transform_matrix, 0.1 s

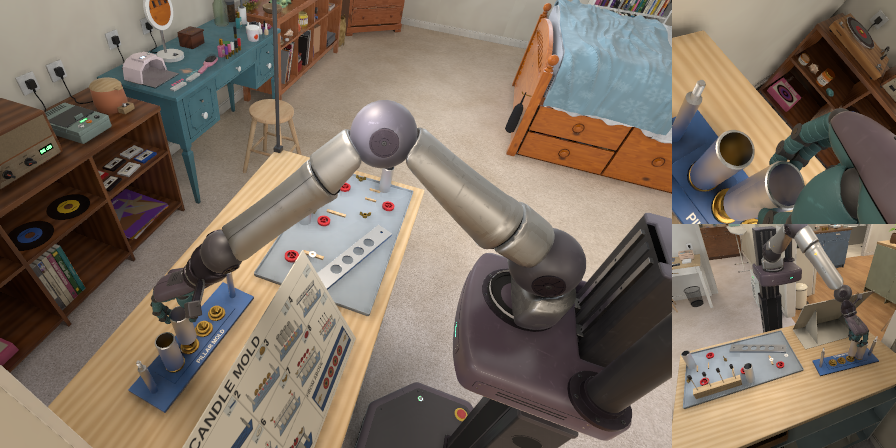R 698 200 141, 0 0 -100, 96 29 0, 33, tips 15 21 125, 25 69 126, 7 69 125, -10 42 56, -22 42 51. Base. Camera 279 539 891, 20 -69 -70, -93 -35 8
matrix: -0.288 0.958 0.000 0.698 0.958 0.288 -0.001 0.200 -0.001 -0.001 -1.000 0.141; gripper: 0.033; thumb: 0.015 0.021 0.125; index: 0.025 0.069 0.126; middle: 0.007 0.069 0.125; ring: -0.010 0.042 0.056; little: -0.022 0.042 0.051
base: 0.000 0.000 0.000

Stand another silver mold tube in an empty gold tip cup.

matrix: -0.288 0.958 0.000 0.699 0.958 0.288 0.001 0.199 0.001 0.000 -1.000 0.133; gripper: 0.018; thumb: 0.017 0.038 0.121; index: 0.023 0.059 0.124; middle: 0.006 0.063 0.123
